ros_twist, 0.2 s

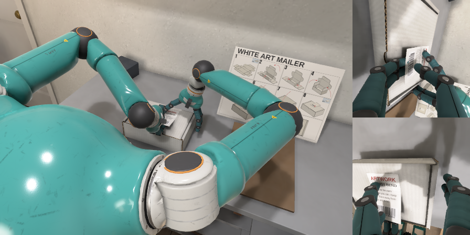R 510 -73 874, 0 24 -97, 5 -97 -24, 126, tips 0 -76 145, 12 74 147, -12 74 147. L 434 -18 904, 71 8 -70, 70 7 71, 11, tips 0 15 145, 12 -13 146, -12 -14 146. Base. Camera -157 -288 1503, 70 25 -67, 38 -92 5

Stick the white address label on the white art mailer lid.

right_twist: {linear: {x: 0.000, y: 0.000, z: 0.000}, angular: {x: 0.00, y: 0.00, z: 0.00}}
right_gripper: {position: 0.126}
right_thumb: {thumb_x: 0.000, thumb_y: 0.008, thumb_z: 0.002}
right_index: {index_x: 0.000, index_y: 0.000, index_z: 0.000}
right_middle: {middle_x: 0.000, middle_y: 0.000, middle_z: 0.000}
left_twist: {linear: {x: 0.000, y: 0.000, z: 0.000}, angular: {x: 0.00, y: 0.00, z: 0.00}}
left_gripper: {position: 0.017}
left_thumb: {thumb_x: 0.000, thumb_y: 0.002, thumb_z: 0.005}
left_index: {index_x: 0.000, index_y: -0.012, index_z: 0.000}
left_middle: {middle_x: 0.000, middle_y: 0.001, middle_z: 0.005}
cmd_vel: {linear: {x: 0.000, y: 0.000}, angular: {z: 0.00}}
